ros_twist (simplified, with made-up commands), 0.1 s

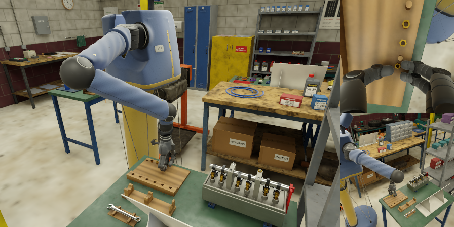R 464 -367 3, 0 -1 -100, -28 96 -1, 14, tips 0 -19 158, 15 17 160, -15 17 160. Camera 1124 -1098 763, -59 70 -41, 77 64 -2

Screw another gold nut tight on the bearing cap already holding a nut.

twist: {linear: {x: 0.000, y: 0.000, z: 0.000}, angular: {x: 0.00, y: 0.00, z: 0.00}}
gripper: {position: 0.005}
thumb: {thumb_x: 0.000, thumb_y: 0.010, thumb_z: 0.000}
index: {index_x: 0.000, index_y: -0.010, index_z: 0.000}
middle: {middle_x: 0.000, middle_y: -0.010, middle_z: 0.000}
